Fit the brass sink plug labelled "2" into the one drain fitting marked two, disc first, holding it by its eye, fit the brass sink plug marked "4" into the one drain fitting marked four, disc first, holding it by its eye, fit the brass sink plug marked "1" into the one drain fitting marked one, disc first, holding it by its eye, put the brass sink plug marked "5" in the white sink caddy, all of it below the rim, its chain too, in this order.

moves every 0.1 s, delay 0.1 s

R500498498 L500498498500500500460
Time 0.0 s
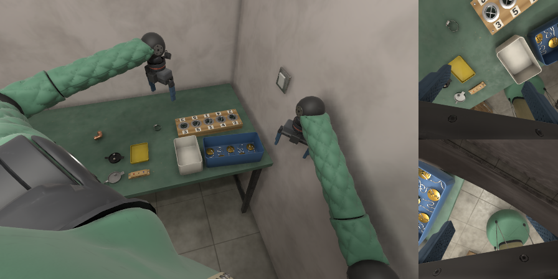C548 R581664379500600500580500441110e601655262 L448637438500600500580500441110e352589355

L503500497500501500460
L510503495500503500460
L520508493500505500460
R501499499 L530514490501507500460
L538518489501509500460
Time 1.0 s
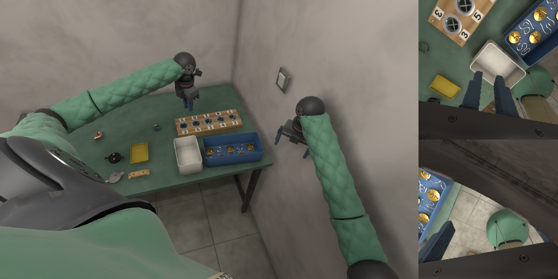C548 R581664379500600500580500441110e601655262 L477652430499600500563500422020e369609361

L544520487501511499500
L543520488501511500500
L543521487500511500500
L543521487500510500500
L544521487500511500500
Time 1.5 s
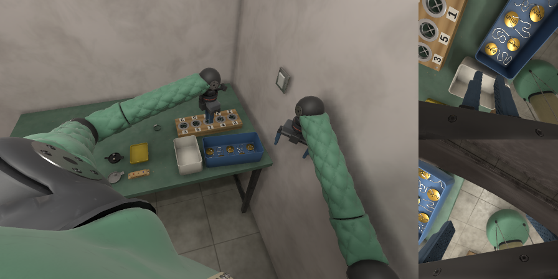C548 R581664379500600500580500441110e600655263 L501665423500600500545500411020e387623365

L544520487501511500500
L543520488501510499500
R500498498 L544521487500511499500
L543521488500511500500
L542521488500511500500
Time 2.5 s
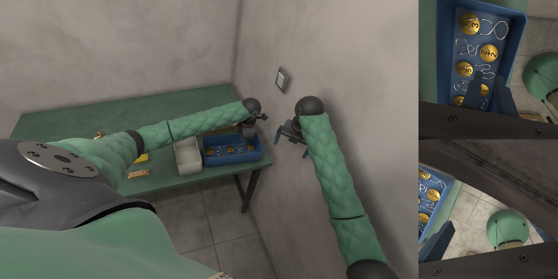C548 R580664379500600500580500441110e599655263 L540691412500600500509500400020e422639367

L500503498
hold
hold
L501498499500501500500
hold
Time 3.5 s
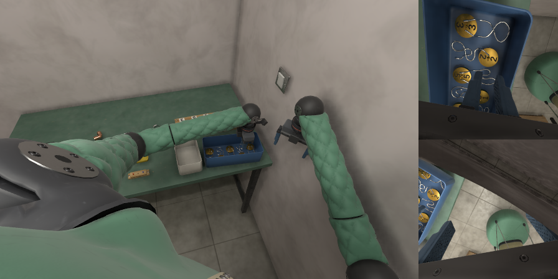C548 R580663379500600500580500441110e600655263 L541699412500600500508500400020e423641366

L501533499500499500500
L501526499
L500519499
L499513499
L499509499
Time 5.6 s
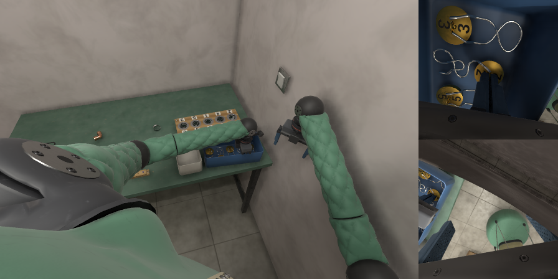C548 R580664379500600500580500441110e599655263 L541718412500600500510500400002e426647361

hold
hold
L500489499
L500478499500501500500
L500465500500503500500
L500454500500506500500
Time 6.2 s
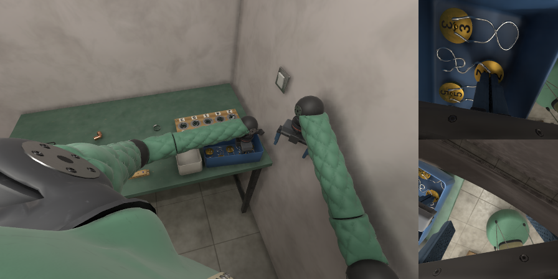C548 R580664379500600500580500441110e599655263 L541713412500600500509500400002e425646362

L500448501500508500500
L500443501500510500500
L499443502500510500500
L500444501500510500500
L500443501500510500500
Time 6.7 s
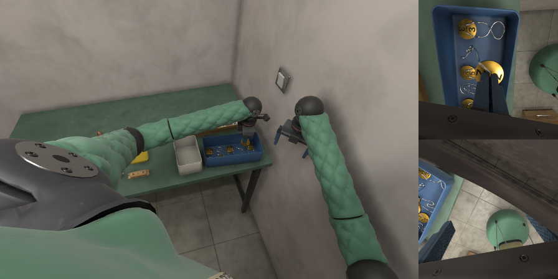C548 R580664379500600500580500441110e600655263 L541686413500600500494501400002e422637370

L501444501500509500500
L500443502500509500500
L500443502500510501500e505471522
L500445505499510501500e503461527
L499446510499510500500e501454529
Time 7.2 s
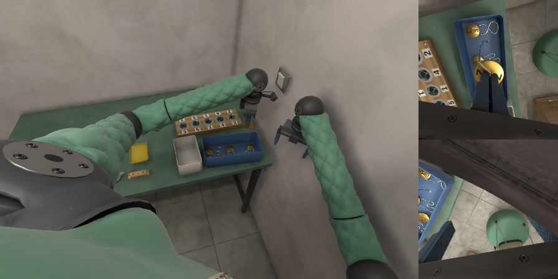C548 R580664379500600500580500441110e600655262 L541656414500600501475501403002e422624379

L498452521500510500500e503458525
L497459532500509500500e505458522
L497471542500509500500e508467517
L496482549500509500500e513479512
L496491551500510500500
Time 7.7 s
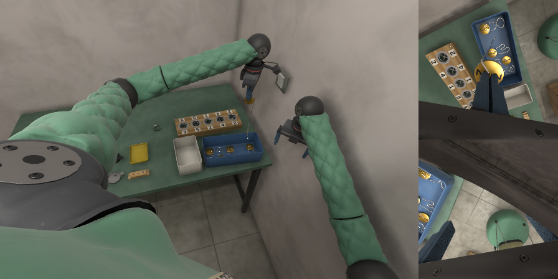C548 R580664379500600500580500441110e600655262 L540633429500600500458500409002e421601392

L496496552501510499500
L496504551501510499500
L495513548501510500500
L496527537502509500500
L498540525502509500500
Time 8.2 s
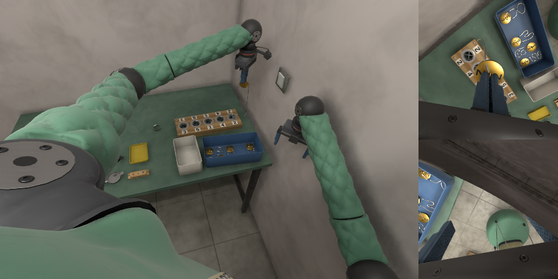C548 R580663379500600500580500441110e600655262 L538634458500600499441499419002e429595395

L499550512501510500500
L500552503501510500500
L500554498501510500500
L500555497501510500500
L500553498501510500500
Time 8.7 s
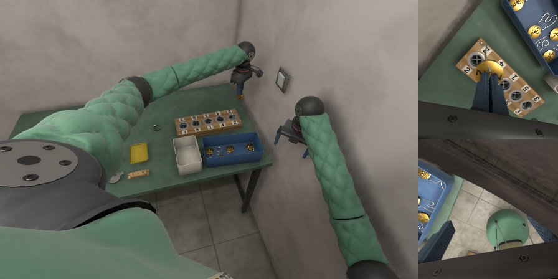C548 R580663378500600500580500441110e600655262 L538661465500600500427500432002e433603392

L500552498500509500500
L500553498500509500500
L500551499501509500500
L499541506501508500500
L496529514501505500500
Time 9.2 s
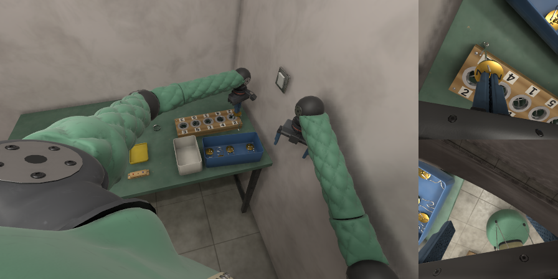C548 R580663379500600500580500441110e599655262 L538691466500600500416500446002e439613388

L494517521
L493508525
L495502522
L495500515
L497498508
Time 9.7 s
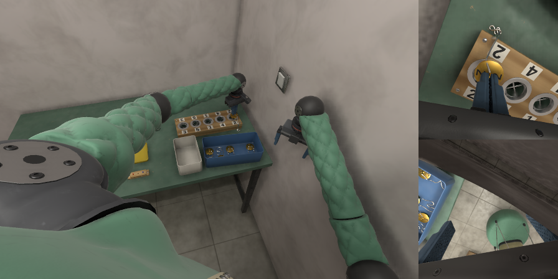C548 R580663378500600500580500441110e599655262 L535702477500600500413500450002e449614388

hold
hold
hold
hold
hold
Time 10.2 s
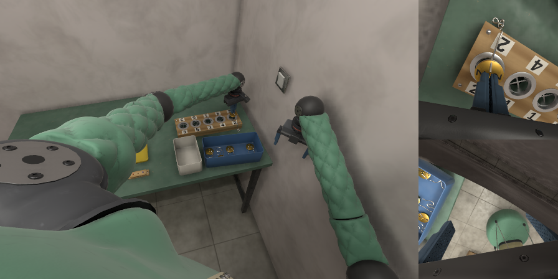C548 R580663378500600500580500441110e599655262 L534702480500600500413500450002e450613388

hold
hold
hold
hold
hold
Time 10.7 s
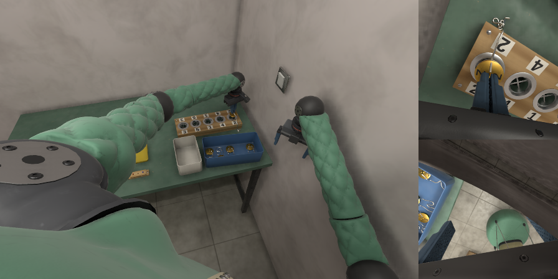C548 R580663378500600500580500441110e599655262 L534702480500600500413500450002e450613388

hold
L499503501
L498508503
L498508502
L499506500
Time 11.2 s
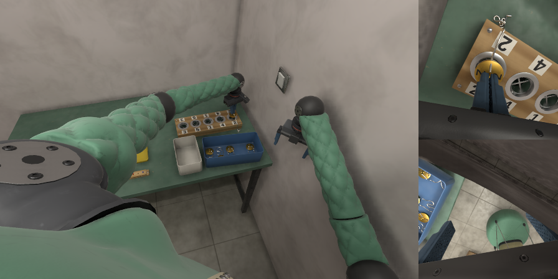C548 R580663379500600500580500441110e599655262 L534704481500600500413500450002e453614388

L500505499
L500503498
L500503498
L499504499
L500504499
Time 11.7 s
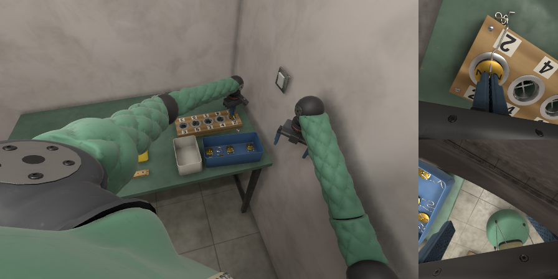C548 R580663378500600500580500441110e599655262 L533709482500600500413500450002e455615387

L500502498
L500500498
hold
L500500498500500500500
hold
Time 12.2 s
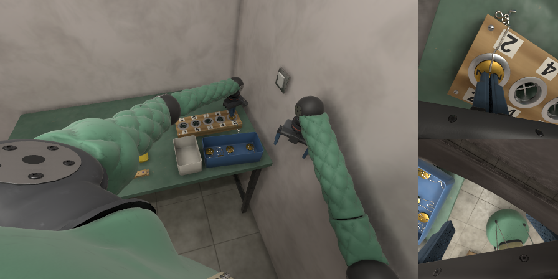C548 R580663379500600500580500441110e599655262 L533710482500600500413500450002e457616387

hold
hold
hold
hold
hold
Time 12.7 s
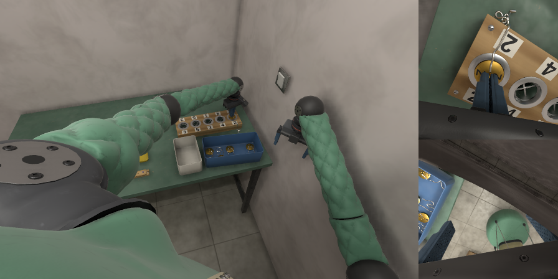C548 R580663379500600500580500441110e599655262 L533710482500600500413500450002e457616387

hold
hold
hold
hold
hold
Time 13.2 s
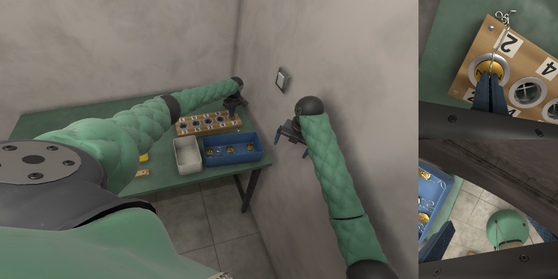C548 R580663379500600500580500441110e599655263 L533710482500600500413500450002e457616387

hold
hold
hold
hold
hold
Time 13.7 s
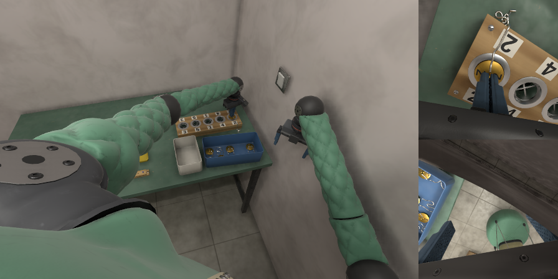C548 R580663379500600500580500441110e599655263 L533710482500600500413500450002e457616387

hold
hold
hold
hold
hold
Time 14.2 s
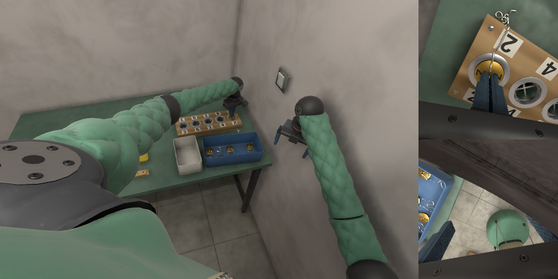C548 R580663379500600500580500441110e599655262 L533710482500600500413500450002e457616387

hold
hold
L500499498
L500498498500500500518
hold
hold
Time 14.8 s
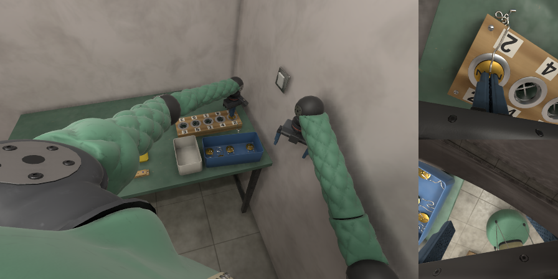C548 R580663379500600500580500441110e599655262 L533710482500600500413500450005e457615387

hold
L500495498
L500489498
L500481498500499500500
L499469497500493500500
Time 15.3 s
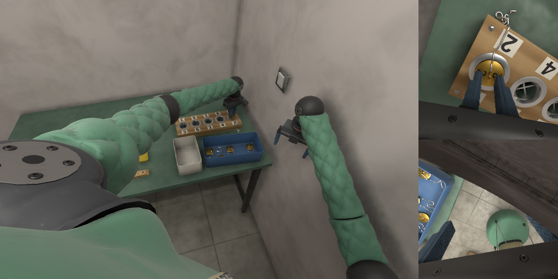C548 R580663378500600500580500441110e599655262 L533709482500600500413500450020e456615387

L497459495500487500500
L492457485500484500500
L486462474500483499500e467496501
L481477465500483499500e463500497
L477489459499482500500
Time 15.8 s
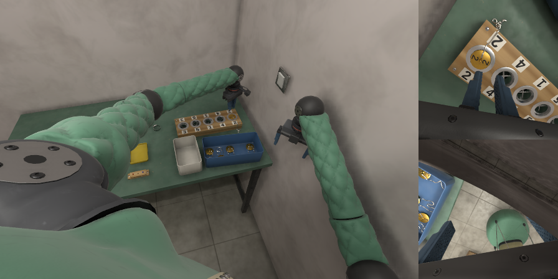C548 R580663378500600500580500441110e599655262 L530690476500600501427501431020e438612389

L476496455499482500500
R501499499 L476498456499483500500
L476500455499483500500
L476500455499482500500
L474500454499482500500
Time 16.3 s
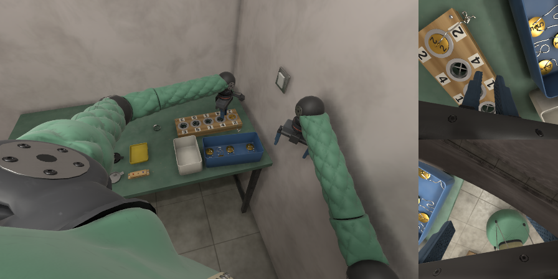C548 R580663379500600500580500441110e600655262 L517687454500600501454501411020e412614383

L474499455499483500500
L475500455499482500500
L476503456499482500500
L479511460499484500500
L483517468500486500500
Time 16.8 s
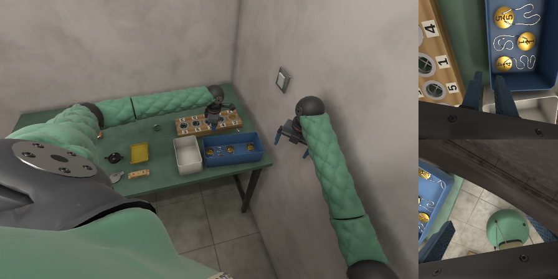C548 R581663379500600500580500441110e600655262 L503688430500600501487501401020e390613374

L490518480500489500500
L496515492499493500500
L500508498499497500500
L500501499500499500500
hold
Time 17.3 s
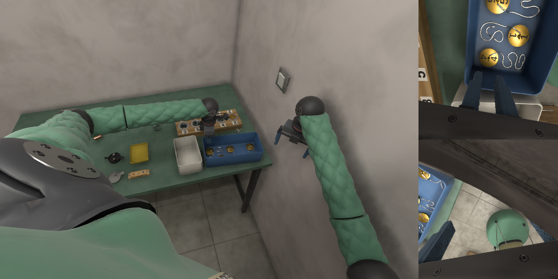C548 R581664379500600500580500441110e600655263 L498696421500600500504500400020e385615369

hold
L500505498500499500500
L500514498500497500500e509508501
L500524498500495500500
L500530498500494500500
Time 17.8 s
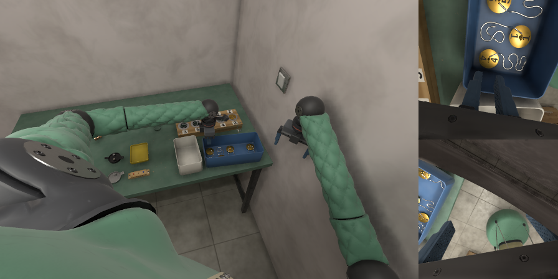C548 R581663379500600500580500441110e600655263 L498699421500600500506500400020e386616369

L500530498500495500500
L500524498501496500500
L500516498
L500511498
L500509499
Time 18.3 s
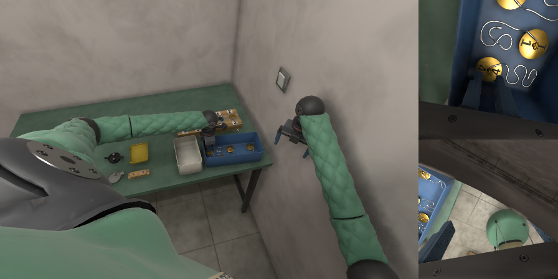C548 R581663379500600500580500441110e600655262 L498714421500600500515500401020e389622366

L500508499
L500504499
hold
hold
L500498498500500500480
hold
